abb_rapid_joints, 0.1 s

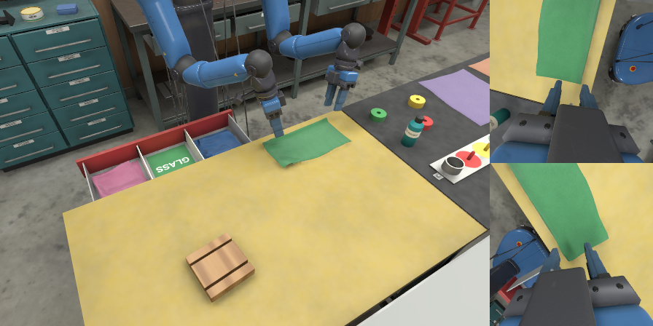R joints -25 15 104 7 -103 -44, 509 11 899, 20 22 -96, 93 -34 11, 49. L joints 13 10 110 18 -112 -95, 503 245 899, 19 -26 -95, -98 -1 -19, 37. Torso joints 668. Base. Camera 1138 -458 1564, -60 34 -73, 49 87 0
T_ROB_R: MoveAbsJ [-24.7,15.0,103.9,7.0,-103.0,-43.9], vmax, fine, tool0;
T_ROB_R: g_MoveTo 49.2;
T_ROB_L: MoveAbsJ [12.7,10.1,110.5,18.3,-112.0,-95.2], vmax, fine, tool0;
T_ROB_L: g_MoveTo 37.3;
Set_torso [667.5];
Set_base [0.0,0.0,0.0];

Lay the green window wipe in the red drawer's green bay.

T_ROB_R: MoveAbsJ [-27.4,16.9,101.8,3.7,-102.2,-28.1], vmax, fine, tool0;
T_ROB_L: MoveAbsJ [13.9,10.8,110.1,18.5,-112.1,-95.6], vmax, fine, tool0;
Set_base [0.2,0.2,0.0];
